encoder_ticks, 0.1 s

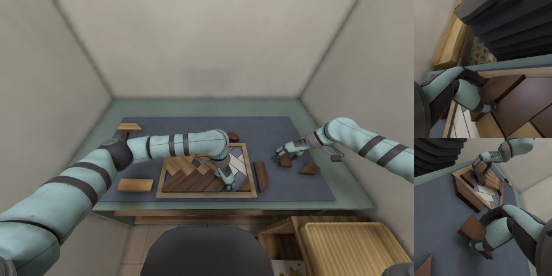R joints 35 76 -42 94 134 -72 -52, 433 -335 60, 0 0 -100, 15 99 0, 39, tips 13 11 105, 20 63 105, 6 63 105. L joints 68 20 -71 94 110 -89 -27, 339 -59 37, 14 15 -98, 69 69 21, 39, tips 13 -12 105, 20 -64 106, 5 -64 105. Torso joints 270. Base. Head 0 45. Camera 125 -3 572, 63 0 -77, 0 -100 0
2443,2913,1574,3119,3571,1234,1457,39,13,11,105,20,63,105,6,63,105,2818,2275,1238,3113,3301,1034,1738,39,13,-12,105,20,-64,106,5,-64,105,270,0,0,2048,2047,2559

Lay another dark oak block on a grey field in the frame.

2443,2913,1574,3119,3571,1234,1458,24,15,34,100,19,52,103,5,52,102,2818,2275,1238,3113,3301,1034,1739,24,16,-35,100,19,-52,104,5,-51,102,270,0,0,2048,2047,2558
